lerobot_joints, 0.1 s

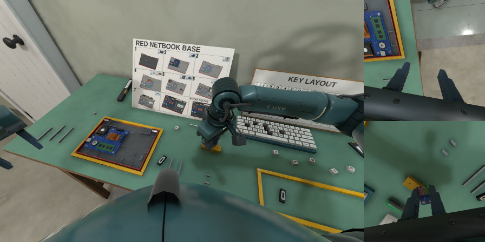R joints 73 41 -81 121 -103 94 45, 367 -130 888, 0 0 -100, -54 84 0, 21. L joints 120 90 -114 125 -87 95 -94, 326 388 971, 0 1 -100, -78 63 0, 57. Torso joints 375. Base. Head -5 48. Camera 108 -7 1301, 67 -6 -74, -9 -100 0
{"right_j1.pos": 72.5, "right_j2.pos": 41.4, "right_j3.pos": -81.4, "right_j4.pos": 120.9, "right_j5.pos": -102.8, "right_j6.pos": 93.9, "right_j7.pos": 45.4, "right_grip.pos": 19, "left_j1.pos": 120.3, "left_j2.pos": 90.5, "left_j3.pos": -114.2, "left_j4.pos": 124.9, "left_j5.pos": -87.2, "left_j6.pos": 95.2, "left_j7.pos": -94.3, "left_grip.pos": 52, "t1.pos": 375.0, "forward.pos": 0.0, "left.pos": 0.0, "turn_left.pos": 0.0, "pan.pos": -4.9, "tilt.pos": 48.0}

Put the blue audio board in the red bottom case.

{"right_j1.pos": 73.4, "right_j2.pos": 29.6, "right_j3.pos": -82.7, "right_j4.pos": 115.4, "right_j5.pos": -103.4, "right_j6.pos": 94.9, "right_j7.pos": 42.2, "right_grip.pos": 13, "left_j1.pos": 120.3, "left_j2.pos": 90.5, "left_j3.pos": -114.2, "left_j4.pos": 124.9, "left_j5.pos": -87.2, "left_j6.pos": 95.2, "left_j7.pos": -94.4, "left_grip.pos": 52, "t1.pos": 375.0, "forward.pos": 0.0, "left.pos": 0.3, "turn_left.pos": 0.0, "pan.pos": -4.8, "tilt.pos": 47.9}
